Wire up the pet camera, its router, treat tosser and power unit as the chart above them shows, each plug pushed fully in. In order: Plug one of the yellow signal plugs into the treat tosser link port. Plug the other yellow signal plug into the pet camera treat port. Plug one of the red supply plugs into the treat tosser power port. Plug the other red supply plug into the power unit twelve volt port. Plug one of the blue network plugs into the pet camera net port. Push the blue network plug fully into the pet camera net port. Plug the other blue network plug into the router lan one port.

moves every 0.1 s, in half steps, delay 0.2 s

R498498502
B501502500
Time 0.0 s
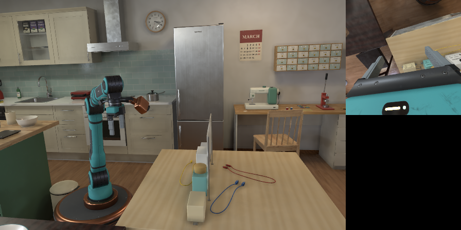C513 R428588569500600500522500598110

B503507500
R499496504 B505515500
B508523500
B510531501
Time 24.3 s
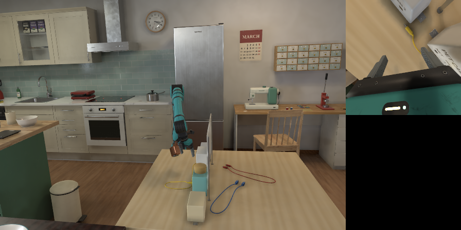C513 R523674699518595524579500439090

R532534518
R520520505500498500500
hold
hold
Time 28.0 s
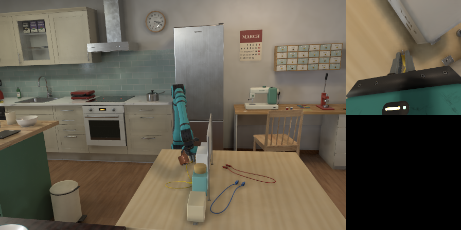C513 R531689707519594529583500444010

R456408448500548500500
R455416416500572500500
R457440388500592500500
R460470375500602500500
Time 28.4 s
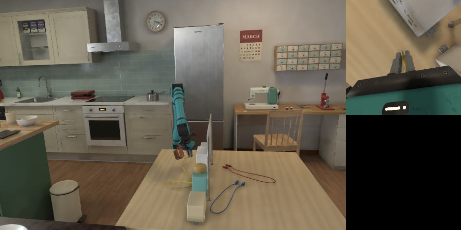C513 R524676702524594525573500431010

R463506371498604499500
R467534375498602500500
R480552388498590502500
R501556404498574502500
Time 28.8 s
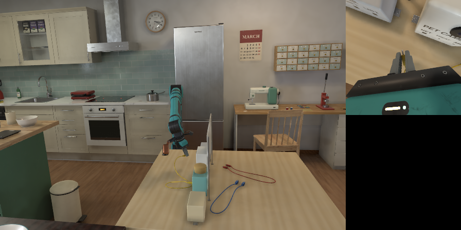C513 R518672682533594509524500403010

R523544434498548500500
R539530463498526501500
R534512487
hold
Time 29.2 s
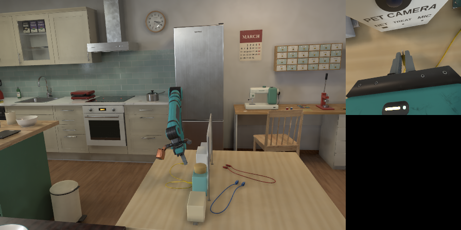C513 R518681667533594495485500401010

R507500501
hold
hold
hold
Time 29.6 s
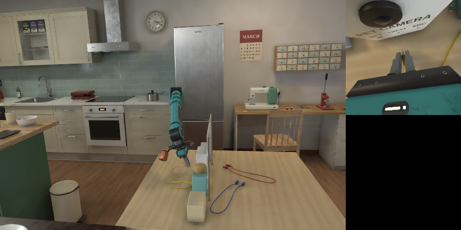C513 R521682666533594494482500402010

hold
R493514503
R486532504
R485544505
R490544502
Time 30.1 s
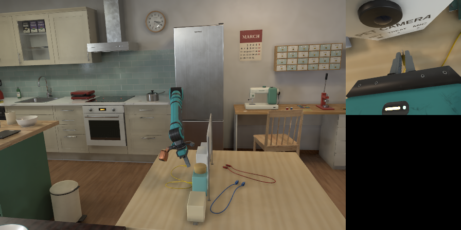C513 R521683666533594494482500402010

R495530502
R499516503500500500515
hold
hold
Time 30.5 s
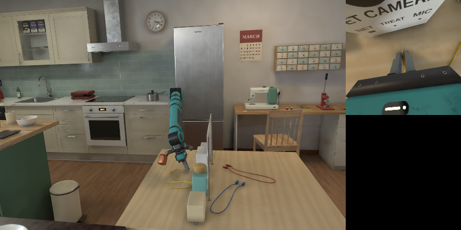C513 R519690666533594494482500402010

hold
R498496501
R493496503
R486496504
R483498505
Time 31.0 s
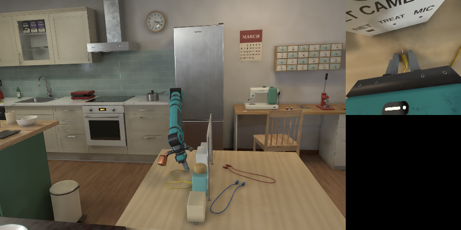C513 R519690666533594494482500402025

R483498505
R486498504
hold
hold
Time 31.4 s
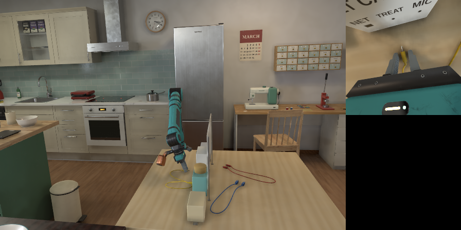C513 R516690667533594494482500402025

hold
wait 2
R498498501500500500474
hold
hold
